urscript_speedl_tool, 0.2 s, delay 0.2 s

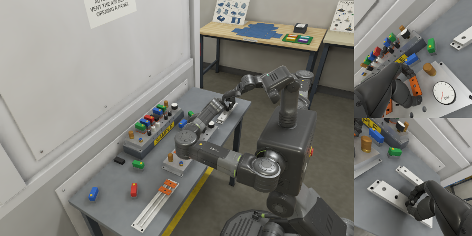R 268 926 1335, 0 100 0, -85 0 53, 13, tips 15 34 123, 24 63 125, 6 62 124, -10 40 61, -21 40 56. L 66 925 1130, 1 100 0, 86 -1 -51, 53, tips 15 -12 125, 24 -80 126, 7 -81 125, -11 -43 56, -22 -42 51. Base. Camera 970, -3 60 80, 100 6 0

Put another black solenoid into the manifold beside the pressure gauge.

speedl(in_tool([0.002, 0.002, -0.055, 0.00, 0.00, 0.00]), a=5) # right
rq_move(255) # right
set_thumb([0.000, 0.000, 0.000]) # right
set_index([0.000, 0.000, 0.000]) # right
set_middle([0.000, 0.000, 0.000]) # right
set_ring([0.000, 0.005, -0.008]) # right
set_little([0.000, 0.001, -0.006]) # right
speedl(in_tool([0.000, 0.000, 0.000, 0.00, 0.00, 0.00]), a=5) # left
rq_move(152) # left
set_thumb([0.000, 0.000, 0.000]) # left
set_index([0.000, 0.000, 0.000]) # left
set_middle([0.000, 0.000, 0.000]) # left
set_ring([0.000, 0.000, 0.000]) # left
set_little([0.000, 0.000, 0.000]) # left
set_base([0.000, 0.000, 0.00])
